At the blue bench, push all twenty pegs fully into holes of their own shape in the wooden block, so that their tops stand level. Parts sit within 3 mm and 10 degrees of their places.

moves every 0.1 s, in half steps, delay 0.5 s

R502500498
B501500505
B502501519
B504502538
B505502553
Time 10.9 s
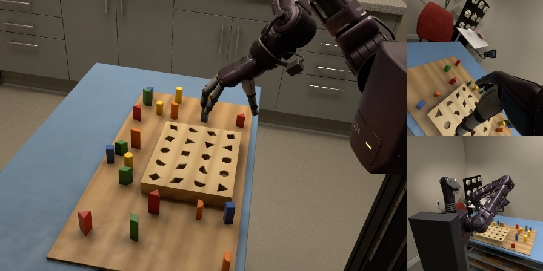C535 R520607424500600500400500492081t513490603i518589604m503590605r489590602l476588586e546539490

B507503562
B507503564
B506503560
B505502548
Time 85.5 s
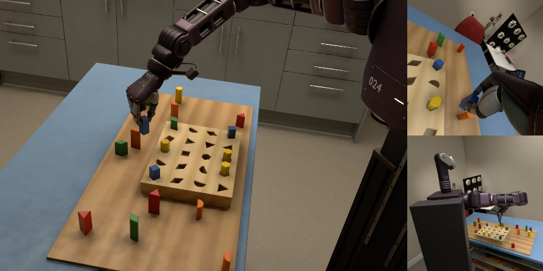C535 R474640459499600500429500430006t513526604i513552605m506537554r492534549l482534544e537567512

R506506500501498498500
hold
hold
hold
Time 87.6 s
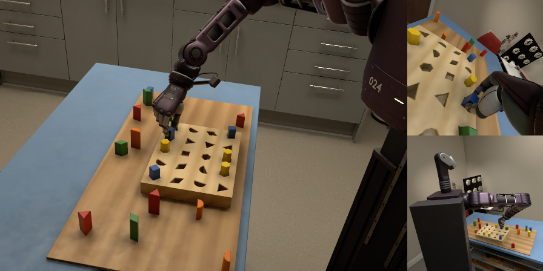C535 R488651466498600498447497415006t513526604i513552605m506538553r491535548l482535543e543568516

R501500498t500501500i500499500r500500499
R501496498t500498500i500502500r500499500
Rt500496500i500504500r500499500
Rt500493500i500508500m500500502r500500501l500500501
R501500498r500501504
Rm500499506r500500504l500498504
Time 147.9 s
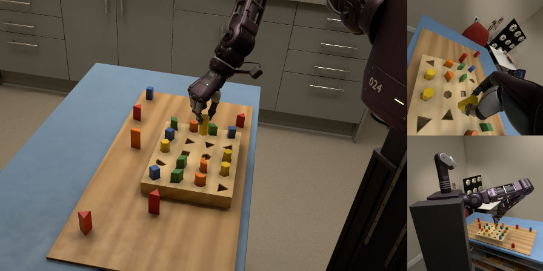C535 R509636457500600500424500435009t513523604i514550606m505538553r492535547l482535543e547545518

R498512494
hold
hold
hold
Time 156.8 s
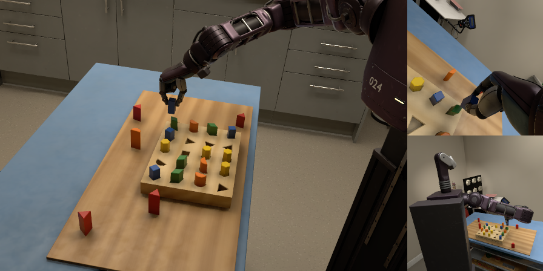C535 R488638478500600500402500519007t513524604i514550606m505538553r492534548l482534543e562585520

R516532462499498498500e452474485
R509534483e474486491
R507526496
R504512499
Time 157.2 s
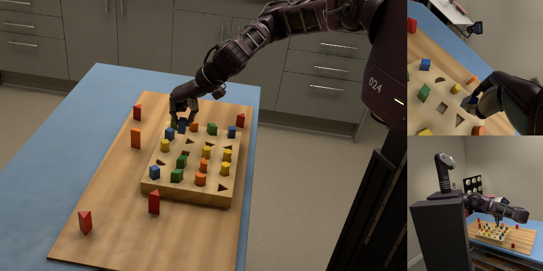C535 R496640458499600500402499518007t513524604i514550606m505538553r491535548l482535543e554591514

hold
hold
hold
R499502498501504498500
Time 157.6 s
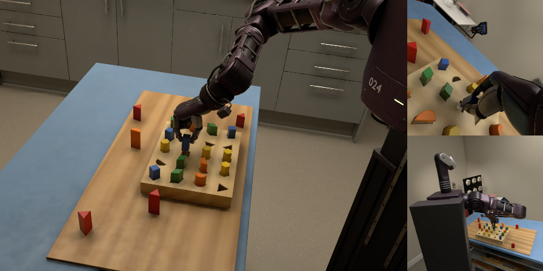C535 R498645451500600500401500517007t513524604i514550606m505538553r491535548l482535543e544588510

R499506498503506497500e491502492
R499508496
R499510498
R501512498
R502512499
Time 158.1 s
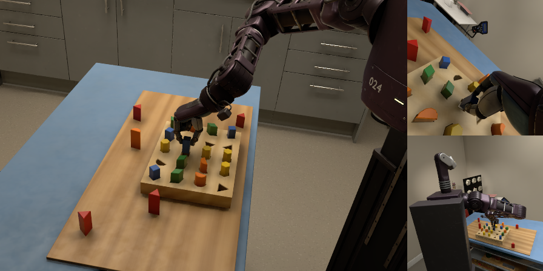C535 R498647451500600500401500517007t513524604i514550606m505538553r491535548l482535543e544588510

R501510498
R499510498
R499510498
R502508499
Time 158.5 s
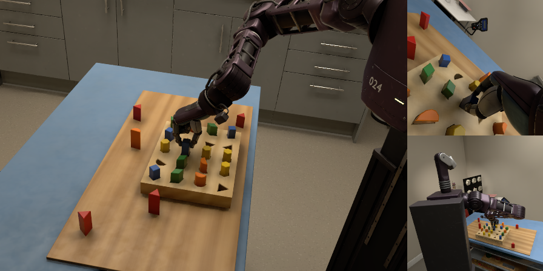C535 R498649451502600501402501520007t513524604i514550606m505538553r491535548l482535543e543589509

hold
hold
R501500498t502510497i501490497r500501499
R501498498t500504499i500496499
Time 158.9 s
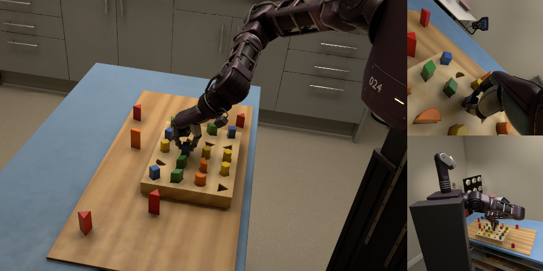C535 R498652451502600501402502520007t513524604i514550606m505538553r491535548l482535543e544590508

R501496498t500499500i500501500r500499500
R499492498t500497500i500503500r500499500
R499478498t500495500i500504500
R499464498t500494500i500509499m500500502r500499503l500500502e488470508
R501456498t500498500i500506499m500499506l500500503e471444509
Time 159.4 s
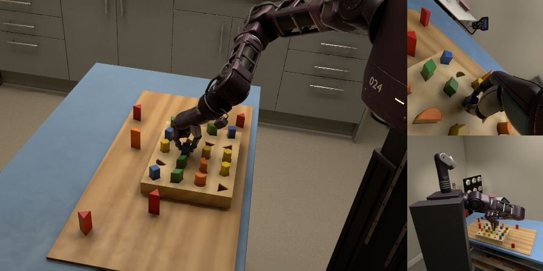C535 R498652451502600501402501520007t513524604i514550606m505538553r491535547l482535543e544590508

R501456498i499504500m500500506r500500506l500499503e469436507
R500472500m500500505r500500504l501497503e483458505
Rt499501500m500500504r500500503l501498503
Ri500499500m500500502r500500502
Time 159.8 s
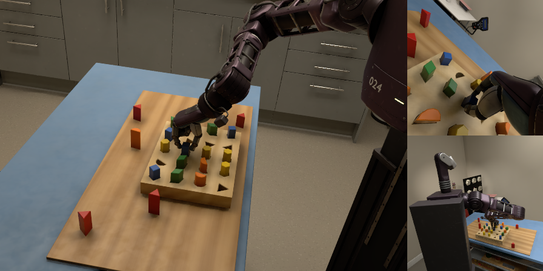C535 R498650451502600501402501519012t513521604i513553606m505538553r491535547l482535543e543590508

Rm500500502
Rr500500501l500500501
Rl500500501
B502503500
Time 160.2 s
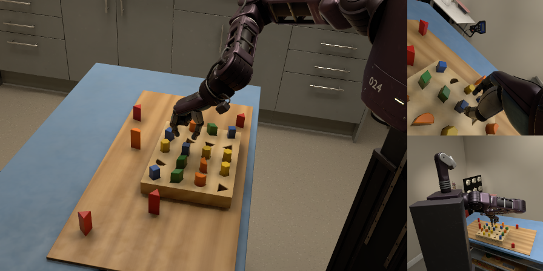C535 R498642451501600501402501520017t513519604i513560605m505537558r491534552l482534546e538580509

B507513500
B515527500
R501498489 B522540500
B526547500
B528549500
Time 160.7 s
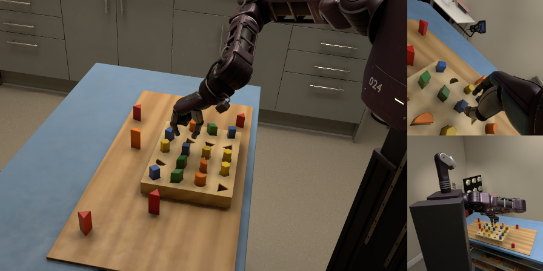C535 R498642451502600501402501520016t512519605i513559606m505537562r492534555l482533549e538579509

B526545500
B520535500
B512523500
B505509500
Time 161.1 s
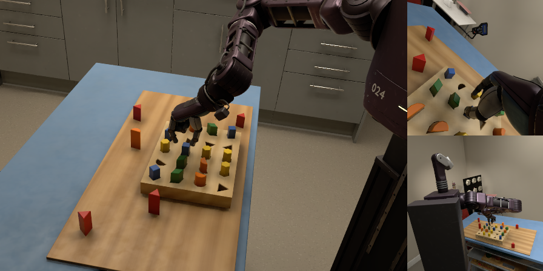C535 R497642441501600500402501519016t512519605i513559606m505537562r492534555l482533550e536580498

hold
hold
hold
hold
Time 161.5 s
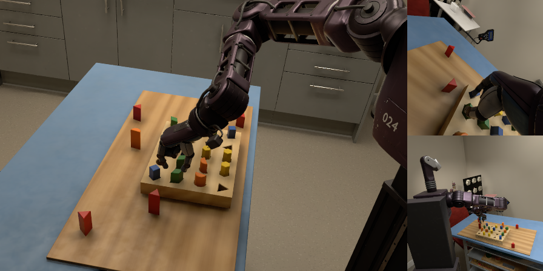C535 R493642420502600501402501520016t512519605i513559606m505537562r492534555l482533550e534579477

R497490503500504500500t500498500i500502500
R491482517500508500500
R484486530500520500500i500501500e489460503
R481492533500530500500e473446494
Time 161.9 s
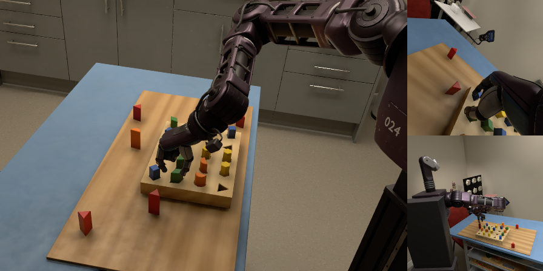C535 R493642417502600501402502520016t512519605i513559606m505537562r492534555l482533550e533579475

R479496534500536500500e470444490
R480498537502542499500e468446485
R478500544502550499500e466448479
R473500550502556501500e468452476
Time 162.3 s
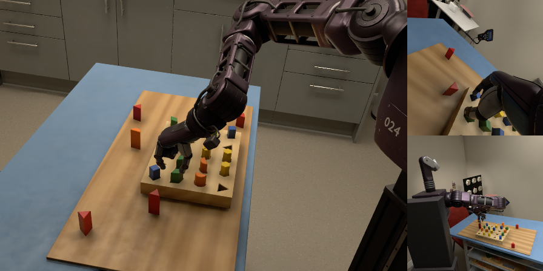C535 R492640418502600501403502522018t512518605i513561606m505537562r492534555l482533550e534578476

R471502555502562501500e469460474
R469502557502566501500e471468473
R467504558502568499500e476478476
R467504558502568499500e481490479
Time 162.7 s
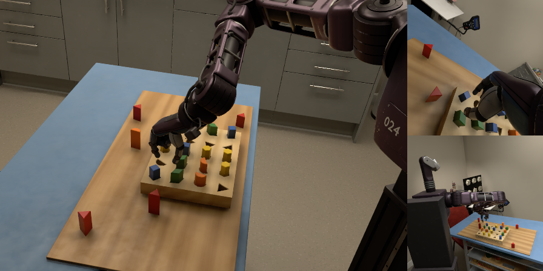C535 R488640426502600500411502546019t512518604i513561606m505537562r492534555l482533550e528567474

R469504557502568501500e481496479
R469504557502568501500e480500477
R467506558501568502500e479506473
R467508558500566500500e476510468
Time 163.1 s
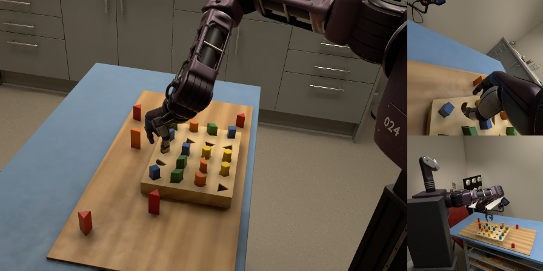C535 R482640437501600500439501580019t512518604i513561606m505537562r492534555l482533550e522558468

R469508557502560499500
R474510552502548501500
R482514537501528502500
R490514522
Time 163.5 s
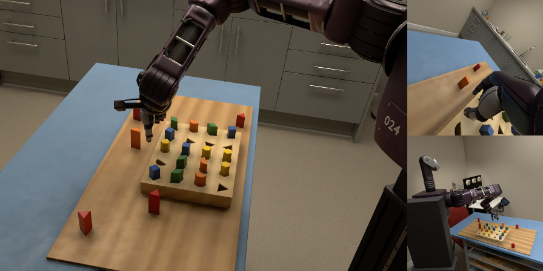C535 R475641450501600500485500599019t512518605i513561606m505537562r492534555l482533550e517557464

hold
hold
R501498498
hold
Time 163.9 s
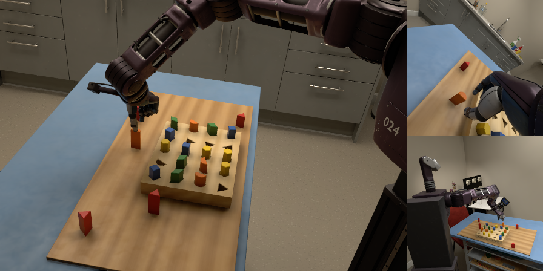C535 R468644462501600500528500596019t512518605i513561606m505537562r492534555l482533550e513560457

R502506499t500506500i500494500
R502528499502498499500
R502542499t500505500i500493500
R501534498500498500500t500504500i500493500
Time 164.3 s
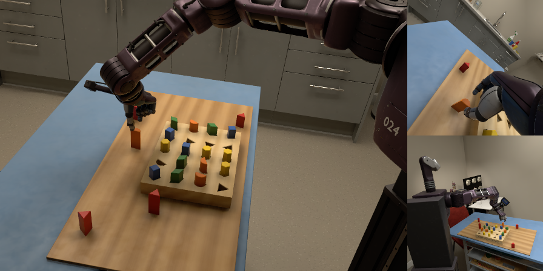C535 R466646465500600500532500595019t512518604i513561606m505537562r492534555l482533550e512562456

R501516498t500504500i500493500
Rt500504500i501493500
Rt500505500i501493500
Rt500503499i501495498
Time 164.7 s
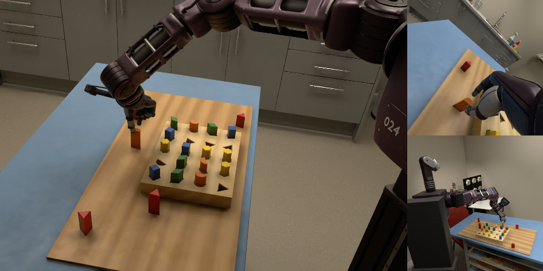C535 R466650465501600500531500595011t512522605i513556606m505537562r492534555l482533550e512564455

Rt501508497i502491496m500500499r500500499l500500499
Rt501513496i502488495m500500497r500500497l501500498
R501494498500496500500
R505478494500488500500i502488495m500500497l501501498
